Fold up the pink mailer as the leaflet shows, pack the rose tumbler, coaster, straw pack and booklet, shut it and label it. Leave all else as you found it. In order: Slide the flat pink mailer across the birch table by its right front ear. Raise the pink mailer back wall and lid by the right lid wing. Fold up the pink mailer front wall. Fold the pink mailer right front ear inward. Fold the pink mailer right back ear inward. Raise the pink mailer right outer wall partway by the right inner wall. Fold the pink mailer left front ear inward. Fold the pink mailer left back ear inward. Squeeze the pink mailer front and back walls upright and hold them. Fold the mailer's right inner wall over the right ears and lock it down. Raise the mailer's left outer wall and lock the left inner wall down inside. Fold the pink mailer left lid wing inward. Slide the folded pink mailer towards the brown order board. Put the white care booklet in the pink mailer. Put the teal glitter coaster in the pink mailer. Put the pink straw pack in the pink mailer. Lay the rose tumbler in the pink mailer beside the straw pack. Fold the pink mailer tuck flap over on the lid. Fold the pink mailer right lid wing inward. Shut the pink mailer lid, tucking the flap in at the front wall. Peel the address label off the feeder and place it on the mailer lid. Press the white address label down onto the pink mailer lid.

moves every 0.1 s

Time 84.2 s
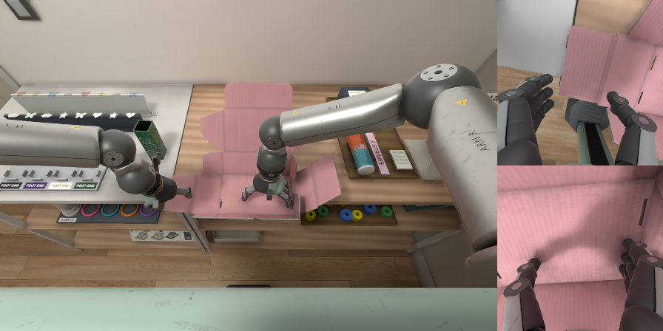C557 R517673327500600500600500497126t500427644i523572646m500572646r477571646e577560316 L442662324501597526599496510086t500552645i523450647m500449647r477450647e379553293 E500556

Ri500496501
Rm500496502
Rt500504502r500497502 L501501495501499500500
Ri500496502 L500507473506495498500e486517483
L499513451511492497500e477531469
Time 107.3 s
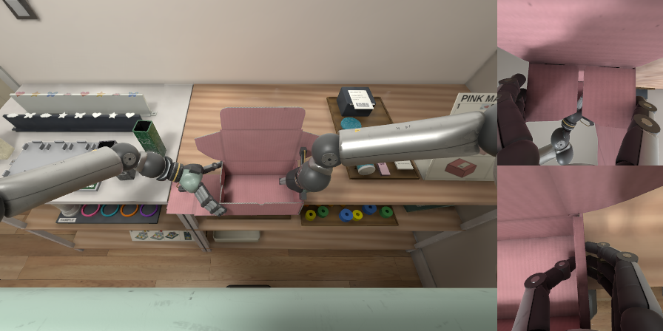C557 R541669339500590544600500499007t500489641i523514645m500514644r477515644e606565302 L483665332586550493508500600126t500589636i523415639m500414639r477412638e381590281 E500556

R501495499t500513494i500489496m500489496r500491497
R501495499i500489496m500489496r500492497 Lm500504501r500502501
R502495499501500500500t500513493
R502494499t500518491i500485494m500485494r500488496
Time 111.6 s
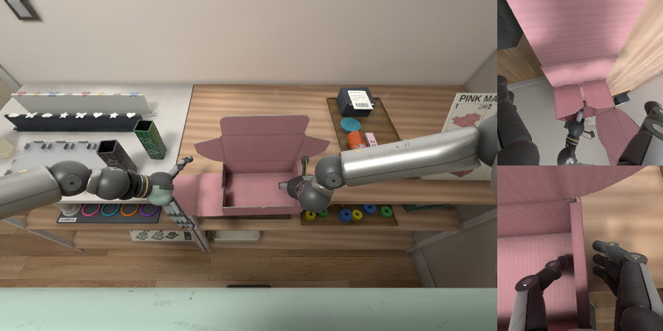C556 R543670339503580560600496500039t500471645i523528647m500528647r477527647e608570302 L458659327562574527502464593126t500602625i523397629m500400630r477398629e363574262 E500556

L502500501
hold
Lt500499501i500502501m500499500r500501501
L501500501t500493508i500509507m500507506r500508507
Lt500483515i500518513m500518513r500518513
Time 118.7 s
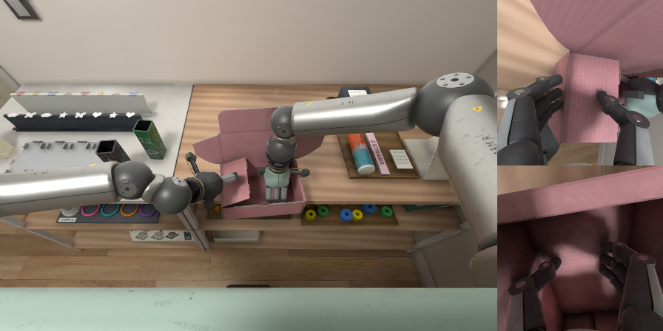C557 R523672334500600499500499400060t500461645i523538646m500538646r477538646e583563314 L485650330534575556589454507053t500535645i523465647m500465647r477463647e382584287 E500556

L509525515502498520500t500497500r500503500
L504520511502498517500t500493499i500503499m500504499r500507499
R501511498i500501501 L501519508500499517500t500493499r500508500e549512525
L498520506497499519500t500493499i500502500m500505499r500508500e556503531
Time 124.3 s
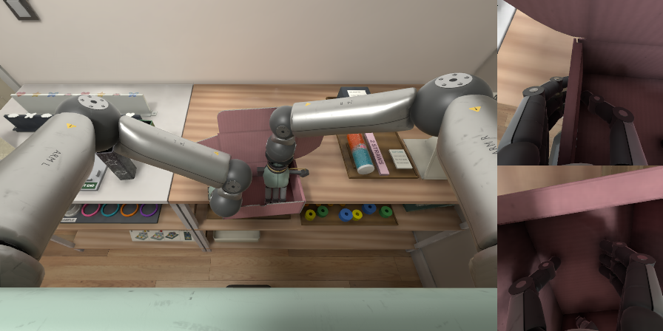C556 R522672334500600500500500400060t500460645i523538647m500538647r477538647e582563314 L482670337488579560599507510008t500510642i523484647m500484646r477484645e432573317 E500556

Lt500502500i500501499m500501499
Rt500496500r500503500 L497509499t500504500i500499499m500499499r500499500
Rr500503500 Lt500509501i500494499m500494500r500494501
Lt500514503i500489500m500488501r500487502
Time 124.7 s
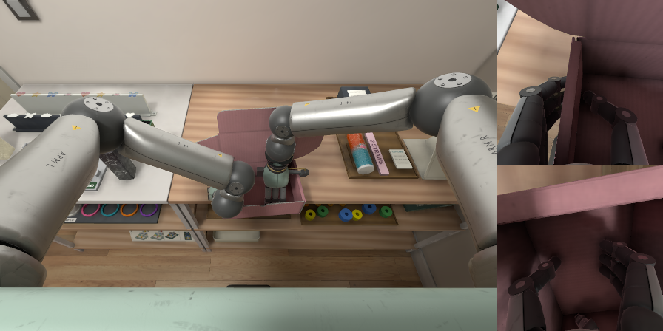C557 R522672334500600499500499400060t500460645i523538647m500538647r477539646e582563314 L482670337488578561599507511017t500515642i523480646m500480645r477483644e433575317 E500556

Rt500497501i500503501 Lt500515502i500489500m500488501r500484502
Lt500511502i500493501m500493501r500482503
Lt500507501m500498500r500482503
Rr500501501 L495509499t500504501i500500501r500484504
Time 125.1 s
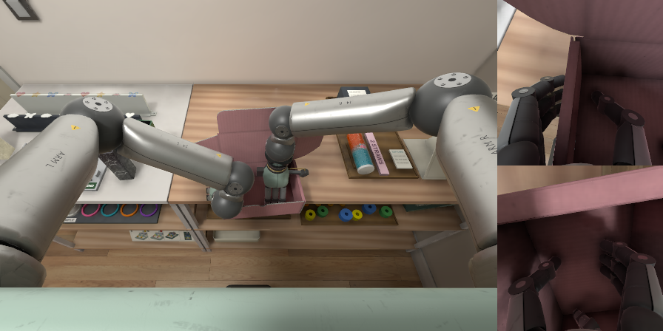C557 R522672334500600500500500400060t500460645i523538647m500538647r477540646e581563314 L482670336488578561599507510038t500528644i523471646m500472646r477474644e433574317 E500556

Rr500500501 L496511499r500485503
Rm500503500 L497512499r500485504
hold
Lr500485505
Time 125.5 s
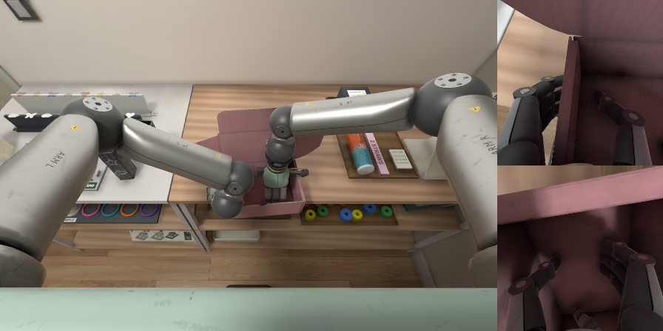C556 R522672335500600500500500400061t500460645i523538647m500539646r477539647e582563315 L482670337489578561599507509039t500529645i523472647m500472646r477473644e433574317 E500556

Rr500499500 Lr500485505
Lr500484505
hold
Rm500501500 Lr500483505
Rt500498500i500504501m500500501 L495504499t500504500i500496500m500497501r500479505e501497501
Rr500498501 L496491499t500506500i500495500m500495501r500476505e508481506
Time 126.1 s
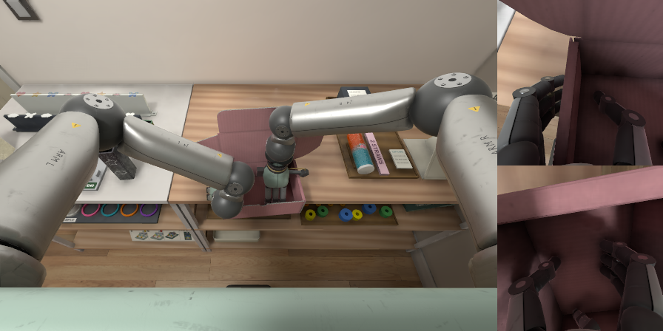C557 R522672334500600499500499400062t500460645i523538646m500540646r477540646e582563314 L482669336489578561599507510042t500530645i523471647m500471647r477464649e434573317 E500556

L497473495501502497500m500495500r500477502e511458508
Rm500499501 L500453488496502495500r500500499e507431509
L499447483490500493500r500513498e489426503
Rm500498501r500497501 L496450483486497490500r500515498e459445494
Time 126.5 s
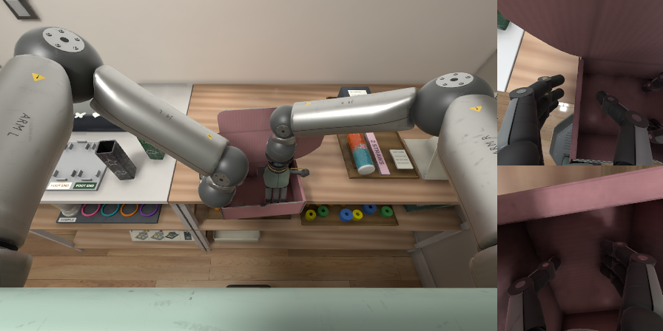C557 R522672334500600499500499400062t500460645i523538647m500540647r477539647e582563314 L481651331495584554600501509050t500534645i523468647m500467646r477460648e435548320 E500556

L492462489483492484500r500510498e429475485
Rr500497501 L487477496481485477500
Rm500498500r500497500 L484488502479480472500
Rt500498501r500496500 L482492504477477470500
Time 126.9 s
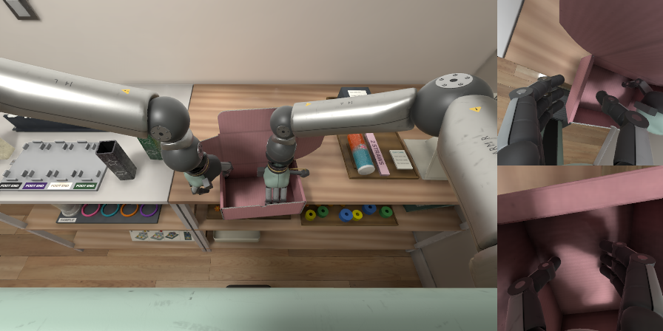C557 R523672334500600499500499400062t500460645i523538647m500539647r477539647e583563314 L476642329516595527589475537050t500535645i523468647m500467646r477466647e402543310 E500556

L479493505476475468500
Rm500497500 L478494505477475467500
L477495505477475467500
Rt500499501 L477496504476475468500
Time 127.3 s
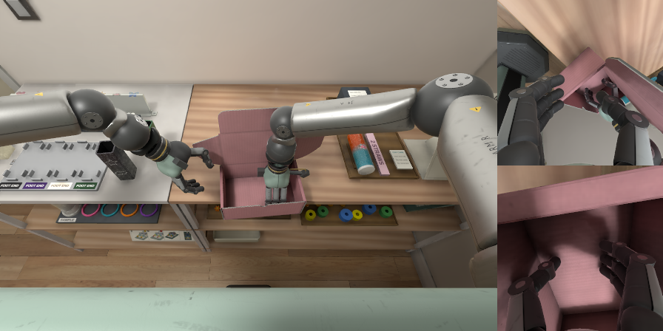C557 R523672334500600499501499400062t500460645i523537647m500539646r477539646e583563314 L468640330553585507551462577050t500535645i523467647m500467646r477466647e374552287 E500556

L477496504476475468500
Ri500505501m500497501r500496501 L477496503477475468500
Rr500495500 L478497502477475468500
Ri500505500m500496500 L478498502477475468500
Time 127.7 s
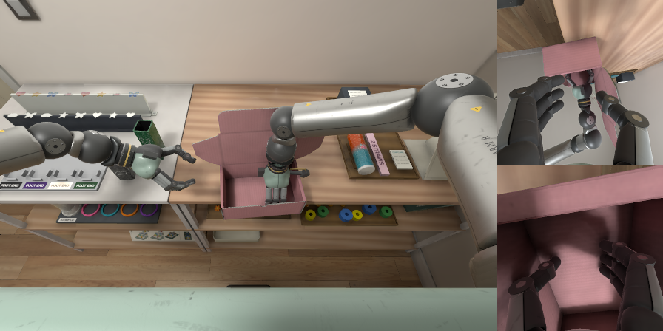C557 R523672334500600499500499400062t500460645i523538647m500539647r477539647e583563314 L458638332584553508501483599050t500535645i523467647m500467646r477466647e363560268 E500556

L481499501479478472500
Ri500505500 L490499500488488484500
hold
Rt500501500m500496501 L502500501
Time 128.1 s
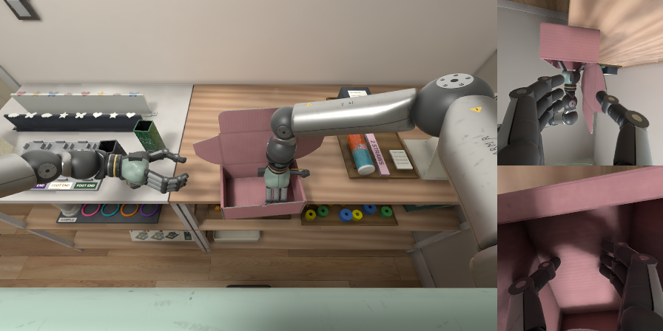C557 R523673334500600500501500400062t500460645i523539646m500539646r477538646e583563314 L455637332592538515484500599050t500535645i523467647m500467646r477466647e361564261 E500556

Ri500503501
Rm500495501r500495501
Ri500502501
hold
L502501500
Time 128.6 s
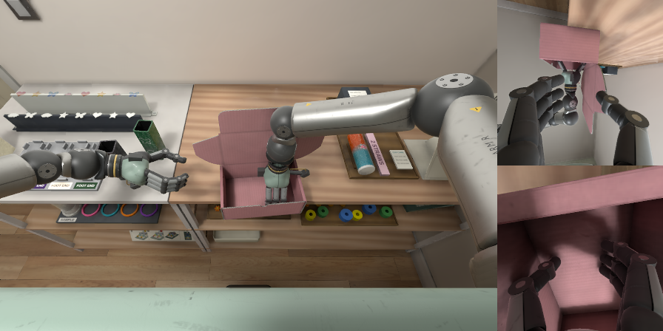C557 R523672334500600499500499400061t500460645i523540647m500539647r477538647e583563314 L454637332592538514484500599050t500535645i523467647m500467646r477466647e361564261 E500556

Ri500501500
Rm500494500
hold
hold
Ri500500501 L504500518500499500500e505500514
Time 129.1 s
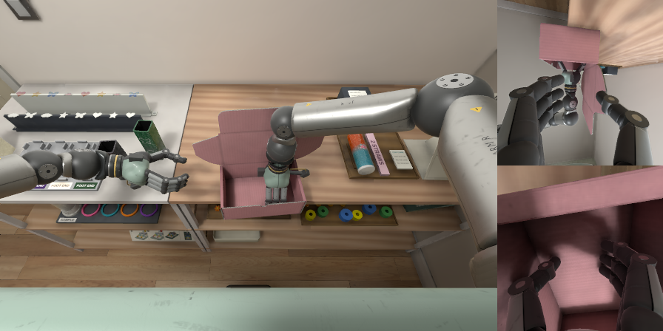C557 R523672334500600499500499400061t500459645i523539647m500539647r477538647e583563314 L455637333592538515484500599050t500535645i523467647m500467646r477466647e361564262 E500556

L508501541t500499500i500501500
Rt500502500r500496500 L517501540
L526502518500502500500t500494499i500503499m500503500r500503500
Rt500502500r500496500 L524500496500503500500t500498500i500502500m500502500r500502500
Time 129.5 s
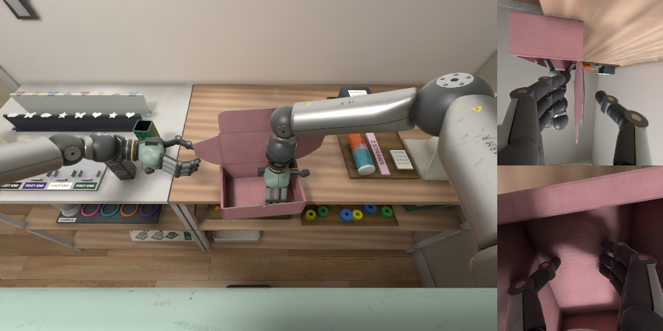C557 R523672333500600499500499400060t500460645i523540647m500538647r477538647e583563313 L463638344592537513486500599047t500532645i523469646m500468646r477468647e366567273 E500556

Ri500499500 L516499482500504500500t500497500i500502500
L511500474500505500500t500492498i500505499m500504499r500505499
Ri500498500 L511501471t500500501i500501500m500502500r500502500
L517500473t500501500i500499500
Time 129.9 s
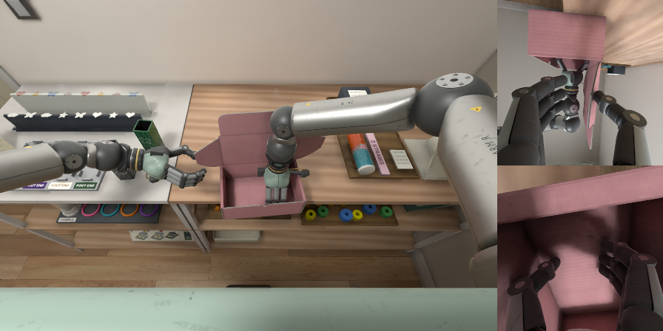C557 R523672334500600499501499400060t500459645i523539647m500537646r477538646e583563314 L468638334592537509491500600043t500531645i523472646m500470646r477471646e365567271 E500556

Rt500503500m500496500 L523499476500499500500t500502501
Rm500497500 L528499482500496500500
Rt500504501 L531499488500494500500i500500501r500501500
L533500495500491500500t500497500i500501500m500501500
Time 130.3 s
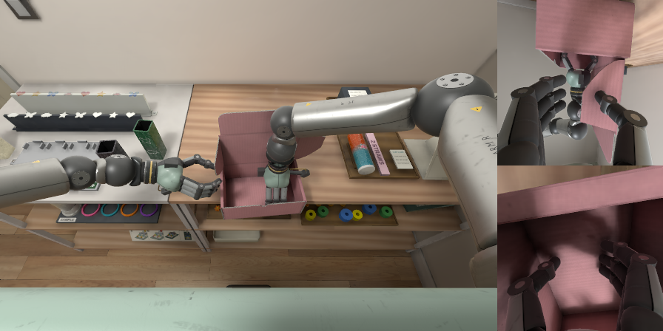C557 R523672334500600499500499400060t500459645i523539646m500537646r477538646e583563314 L479637327591537516483500599045t500533645i523470647m500470646r477470647e365569270 E500556

Ri500498501 L534500500500488500500t500493499i500503500m500503500r500503500e507509510
Ri500497501 L532500506500486500500t500491498i500504499m500504499r500504499e509510513
Rm500497501r500496501 L531500512500484500500t500499500i500501500m500501500r500501500e512516514
L528501517500483500500
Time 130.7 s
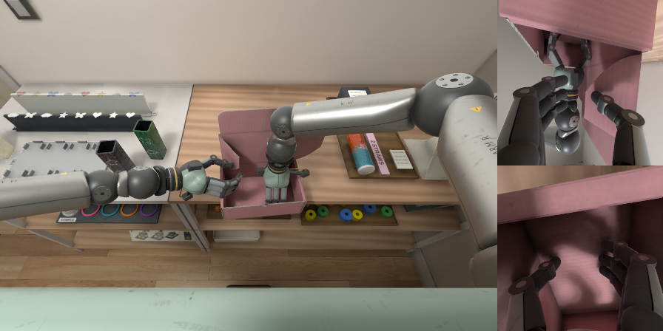C557 R523672334500600499500499400059t500460645i523540647m500537647r477538647e583563314 L492637330586537535462500592036t500527644i523473646m500473646r477473646e369574274 E500556

Rt500504500i500496500m500498500 L525501521500483500500t500504501
L520501525500484500500t500504501
Rm500499500 L514501528500485500500
Ri500495500r500496500 L508501521500490500500
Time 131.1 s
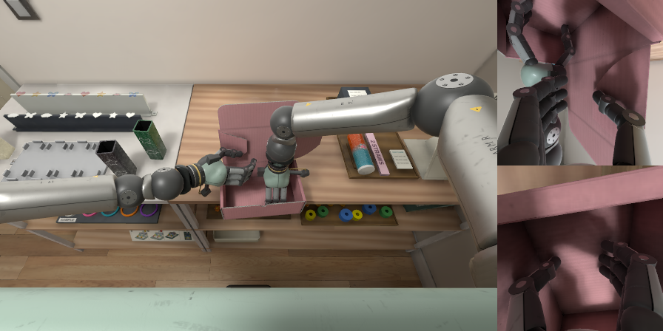C557 R523672334500600499500499400059t500460645i523540647m500537647r477538647e583563314 L500638341576537554442500581039t500529645i523473647m500472646r477472646e376582281 E500556

L503500509500496500500
Rm500499500 Lt500503500
Rt500504500i500494500r500496500
Rm500500501
Lt500503501
Ri500493500
hold
Rm500501501
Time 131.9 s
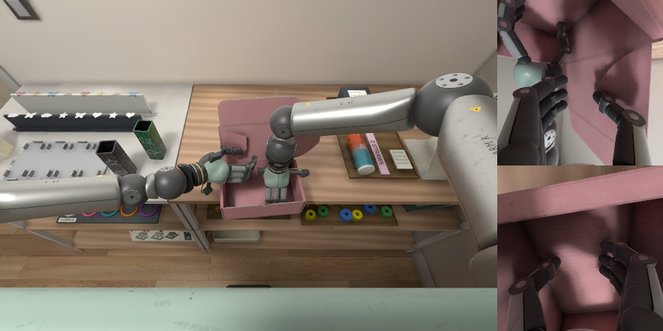C557 R523672334500600499500499400059t500460645i523538647m500537647r477538646e583563314 L500638342575537555441500580040t500529645i523473647m500472646r477472646e377583282 E500556

hold
Rt500505500
Ri500493500
Rm500502501
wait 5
Rm500503501 Lt500504500
hold
L496500489500507501500
L488500473500516501500t500504501i500499500m500499500r500499500
Rt500505500 L477500466500520500500
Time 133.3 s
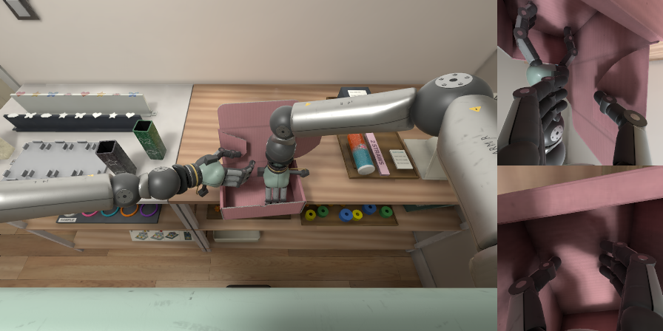C557 R522672334500600499500499400059t500461645i523538647m500538647r477538647e582563314 L497638336580538547450499586042t500532645i523472647m500472646r477472646e373580279 E500556

L468499468500520500500t500503501i500498500m500498500r500498500
R502508497501498500500r500495501 L462499477500517500500i500498500r500498500
R502504496501496500500m500503501 L458500485499513500500t500501500
R503500495501495500500t500504499 L456500490499508500500t500499499
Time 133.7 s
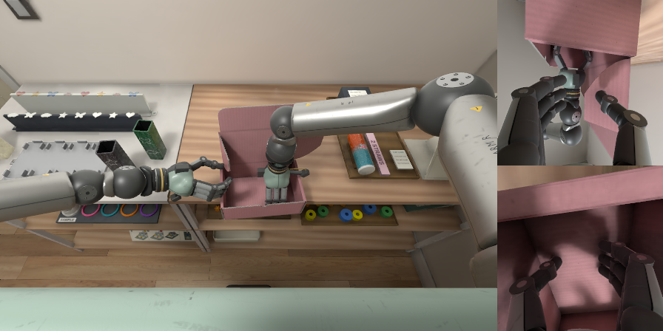C557 R523672333500600499503499400057t500462645i523535647m500537647r477536647e583563313 L481637326589538526472500596046t500534646i523471647m500471646r477470647e364571267 E500556

R503496495501495500500t500504499m500503500r500496500 L455499492t500498499i500501500r500501500
R503495496501496500500t500497500i500506500m500506500r500502500 L468497485499503508500t500495499i500504500m500504500r500504500
Rt500491501i500511500m500506500r500508500 L486495475496505520500t500495500i500505500r500505500
Rt500487501i500514500m500507500r500513500 L498494471494507527500t500495500i500505500m500504500r500505500e498479503
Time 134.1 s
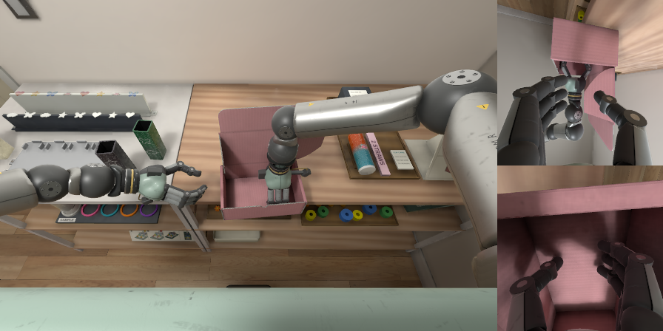C557 R523671332500600500508500400063t500462645i523537647m500542647r477536647e585562313 L467637319584550519478499598040t500530645i523473647m500473646r477473646e359562256 E500556

Rt500486500i500513500m500508500r500514500 L500495471494508529500t500495500i500505500m500504500r500505500
Rt500486500i500512500m500510500r500514500 L499496471494508530500t500495500i500504500m500504500r500504500
R500500499t500487499i500512499m500511499r500513499 L498496470494508529500t500495500m500504500r500503500
Rt500487499i500512499m500511499r500512499 L498497479496506521500t500495499i500502500m500502500
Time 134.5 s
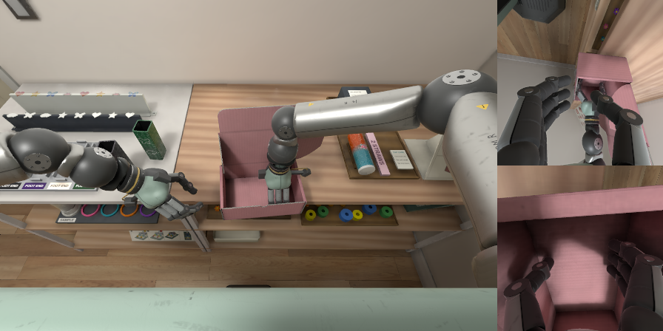C557 R523671332500600500508500400089t500447645i523553647m500553647r477553647e584562313 L464636306557582506490500599030t500525645i523478647m500477646r477478646e361556264 E500556

Rt500487500i500512500m500511500r500511500 Lt500500501i500501500m500499500r500500501
Rt500486500i500512500m500512500r500511500 Lt500499500m500501500r500501500
Rt500491500i500509500m500509500r500509500 L501500498500500501500r500500499
Rt500493500 Lr500501500
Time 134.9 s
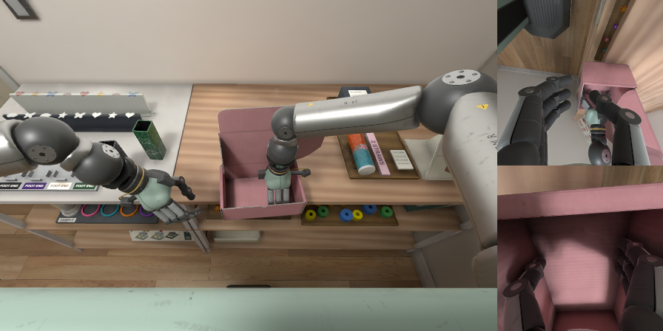C557 R523671331500600500508500400113t500435646i523566647m500566647r477565647e584562313 L464636304550586504492500600027t500523645i523479647m500478646r477479646e363555269 E500556

Rt500492498i500504499m500504499r500505499
Rt500491498i500504500m500504499
Rt500490497i500505499r500505498
Rt500490497m500505499
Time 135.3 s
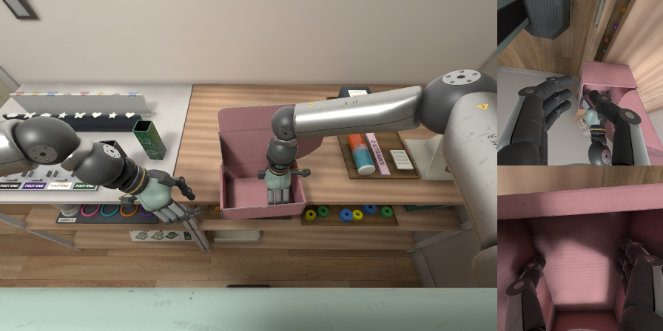C557 R523671331500600500508500400115t500435647i523568648m500567648r477566648e584562313 L464636304550587504492500600026t500523645i523479647m500479646r477479647e363555269 E500556

Rt500489496m500505498r500506498
Rt500488496i500504498
Rt500487495m500505498r500507498
Rt500486494r500507497 L501499499
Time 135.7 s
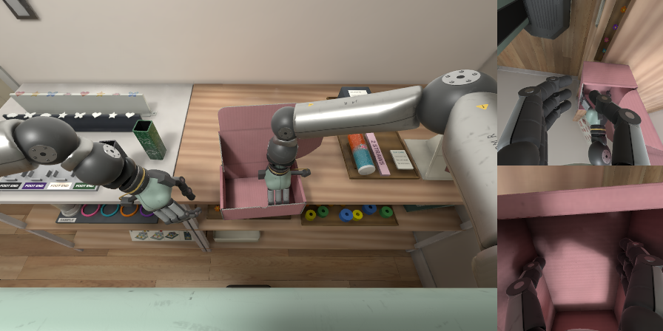C557 R523671331500600500508500400115t500434647i523568647m500567647r477567648e584562313 L464636305550587504492500600026t500523645i523479647m500479646r477479647e363555269 E500556

Rt500486494i500505498m500506498
Rt500485494m500506497r500507497
Rr500508497
hold
Ri500506497m500507497r500509496
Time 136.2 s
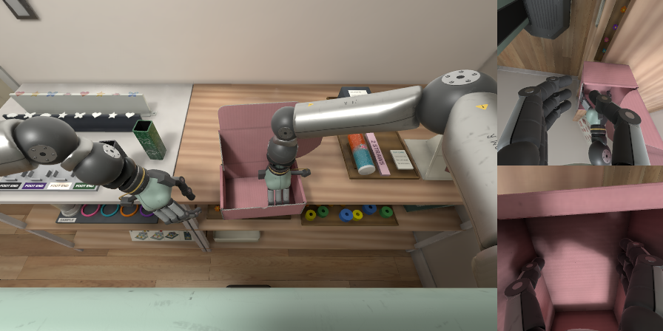C557 R523671331500600500508500400116t500433646i523568647m500567647r477567647e584562313 L464635304550587504492500600026t500523645i523479647m500479646r477479647e363555269 E500556

Rm500508497
Rr500509496
Rm500508497r500510496
R502499499i500507498m500508497 L501499498
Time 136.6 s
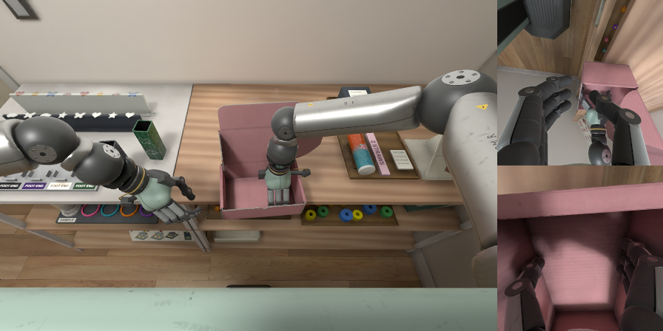C557 R523671331500600500508500400117t500433646i523568646m500568647r477567647e584562313 L464635304550587504492500600026t500523645i523479647m500479646r477479647e363555269 E500556

Rm500508497
Rt500485494m500508497
Rr500510497
Rm500509498r500511497
R502499501i500507498m500509497
R507499508m500509497r500511496
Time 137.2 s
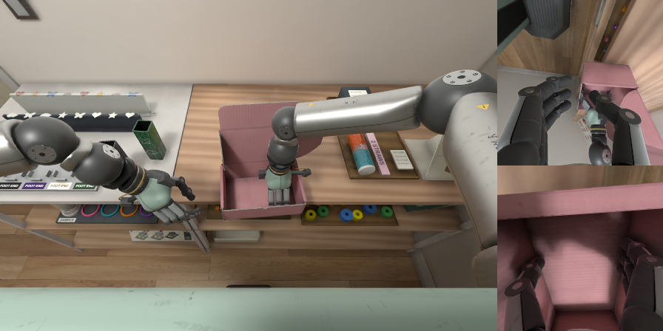C557 R523671332500600500509500400117t500433646i523568647m500568647r477568647e585562313 L464635304550587504492500600026t500523645i523479647m500479646r477479647e363555269 E500556

R512499515500501500500
R514499518 L501499499
R515499518
R515499517i500507497r500512495
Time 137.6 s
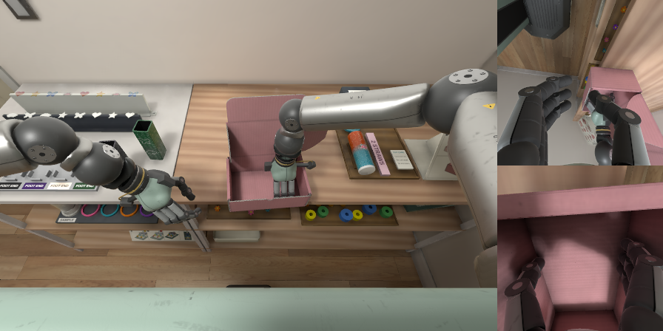C557 R529671339500600500508500400117t500433646i523569647m500568647r477568647e586561312 L464635304550587504492500600026t500523645i523479647m500479646r477479647e363555269 E500556

R512499515m500510496
R507499508
Rr500512495
Rt500484494
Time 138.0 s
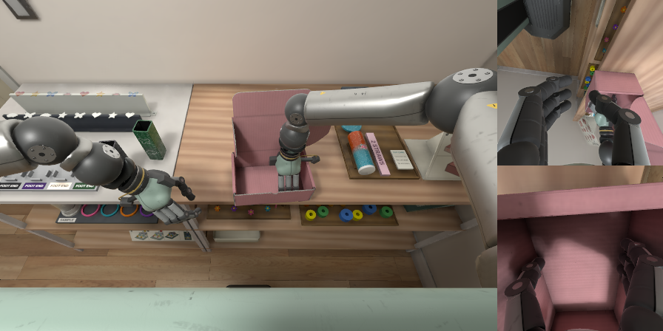C557 R532671343500600500508500400117t500433646i523569647m500568647r477568647e587560312 L464635304550587504492500600026t500523645i523479647m500479646r477479647e363555268 E500556

hold
hold
Rt500484493 B501500500
Ri500507498m500510496r500513495 B503500500
B504499500
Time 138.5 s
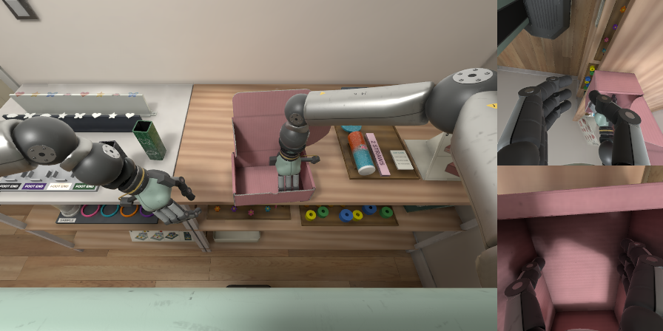C557 R532671343500600500508500400117t500434646i523569647m500569647r477568647e587561312 L464635304550587504492500600026t500523645i523479647m500479646r477479647e363555269 E500556

Rt500483493 B506499500
B507499500
B508499500
Ri500507497m500510496 B509499500
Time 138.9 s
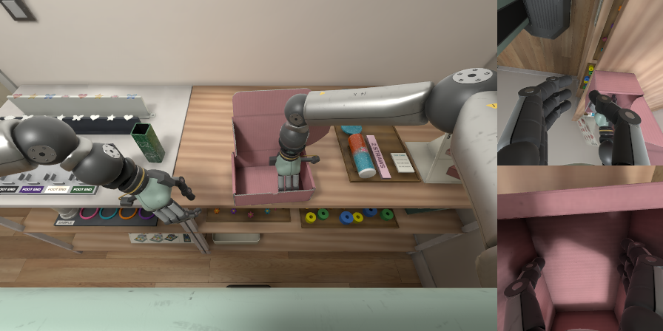C557 R532671343500600500508500400118t500434646i523569647m500569647r477569647e587561311 L464635304550587504492500600026t500523645i523479647m500479646r477479647e363555268 E500556

B510499500
B510499500
Rr500513494 B510499500
R501499499500501500500 B510499500
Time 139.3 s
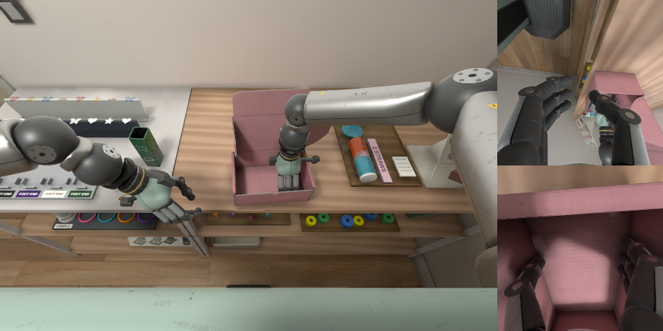C557 R532671343500600500508500400118t500434646i523569646m500569646r477569647e587560311 L464635304550587504492500600026t500523645i523479647m500479646r477479647e363555268 E500556

B509499500
Rr500513495 B508499501
B507499501
B507499500
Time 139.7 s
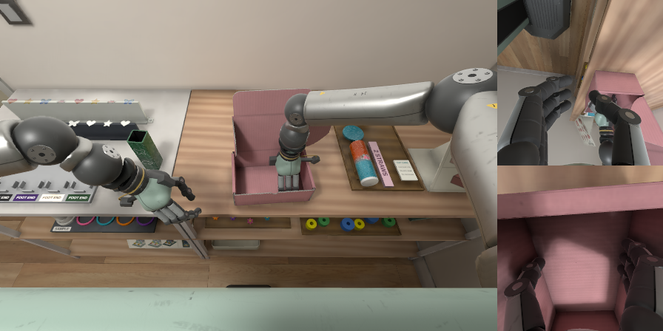C557 R532671343500600500507500400118t500434646i523569646m500569646r477569646e587560312 L464635304550587504492500600026t500523645i523479647m500479646r477479647e363555268 E500556

Ri500506498 B505499499
Rm500510497 B504499500
hold
hold
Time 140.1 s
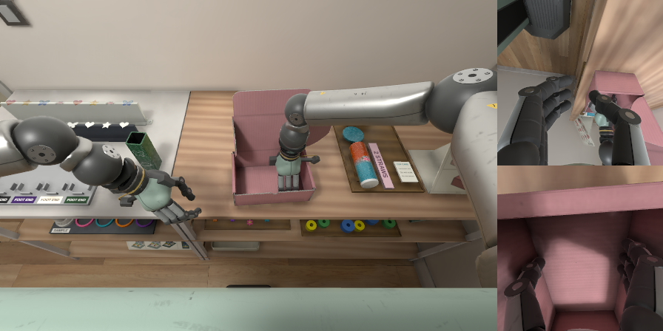C557 R532671343500600500507500400118t500434646i523569646m500569647r477569646e587560312 L464635304550587504492500600026t500523645i523479647m500479646r477479647e363555268 E500556

B501500500
B503500500
B505500500
B506499500
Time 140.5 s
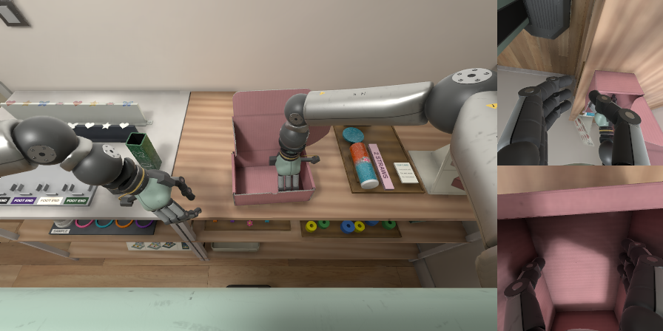C557 R532671344500600500507500400118t500434646i523569646m500569647r477569646e587561312 L464635304550587504492500600026t500523645i523479647m500479646r477479647e363555269 E500556

Rm500510496r500514495 B507499500
B508499500
B509499500
B510499500
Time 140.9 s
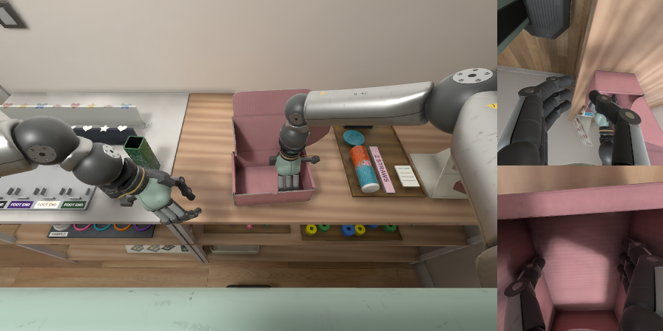C557 R532671343500600500507500400118t500434646i523569646m500569647r477569647e587561311 L464635304550587504492500600026t500523645i523479647m500479646r477479647e363555268 E500556

Ri500506499 B510499500
B510499500
Rm500510495 B509499500
Ri500505498 B509499500
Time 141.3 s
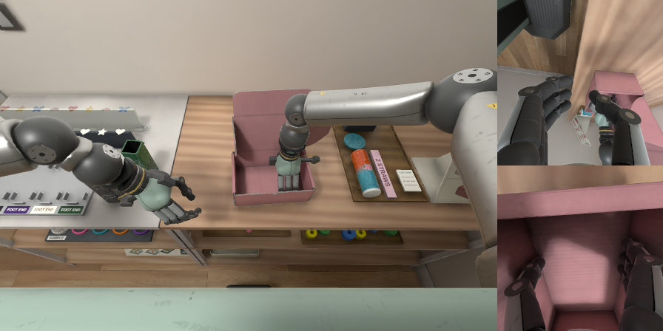C557 R532671343500600500507500400118t500434646i523569647m500569647r477569647e587561311 L464635304550587504492500600026t500523645i523479647m500479646r477479647e363555268 E500556

B509499500
Ri500505497 B508499500
B506499500
B505499500
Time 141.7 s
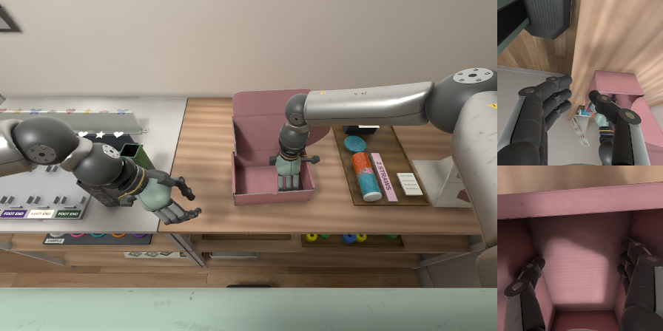C557 R532671343500600500507500400117t500434646i523569646m500569646r477569647e587560311 L464635304550587504492500600026t500523645i523479647m500479646r477479647e363555268 E500556

Rr500514494
B502500500
hold
Rm500510496 B503500501
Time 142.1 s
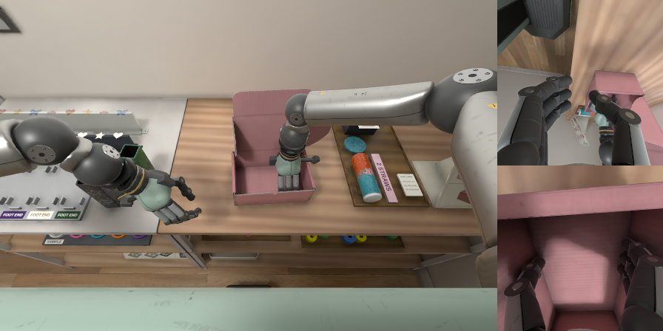C557 R532671343500600500507500400117t500434646i523569646m500569646r477569647e587561312 L464635304550587504492500600026t500523645i523479647m500479646r477479647e363555269 E500556

Rt500484494m500510497 B506499501
B508499500
R501500501 B508499500
Ri500505499 B506499500
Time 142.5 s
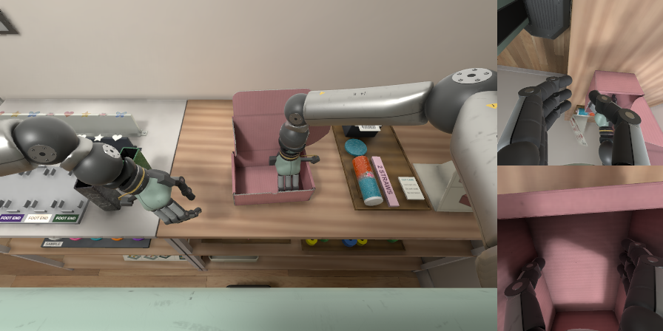C557 R532671343500600500507500400118t500434646i523569646m500569647r477569647e587561311 L464635304550587504492500600026t500523645i523479647m500479646r477479647e363555268 E500556

hold
hold
hold
Ri500504498m500509496
